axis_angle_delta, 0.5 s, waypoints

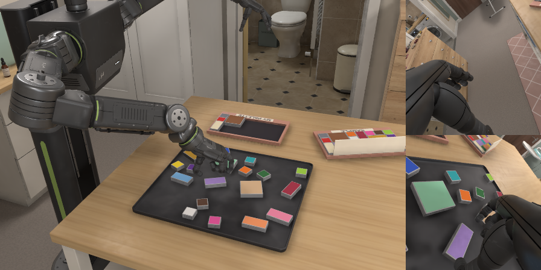R 513 -273 890, 0 0 -100, 95 32 0, 40, tips 13 3 98, 12 76 98, 5 36 62, -8 34 55, -18 33 50. L 539 359 1091, 0 0 -100, -98 -20 0, 81, tips 13 10 103, 18 -89 104, 3 -90 105, -11 -90 102, -24 -88 86. Base. Camera 704 -1089 1496, -22 83 -50, 97 23 -5

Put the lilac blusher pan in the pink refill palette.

right position: 0.1 0.0 -3.1; rotation: -0.35 0.04 -0.94 0.1; gripper: 4.0; thumb: 0.0 0.0 0.0; index: 0.0 0.0 0.0; middle: 0.0 0.1 0.0; ring: 0.0 0.0 0.0; little: 0.1 0.0 0.0
left position: 0.0 0.0 0.0
base: 0.0 0.0 0.0
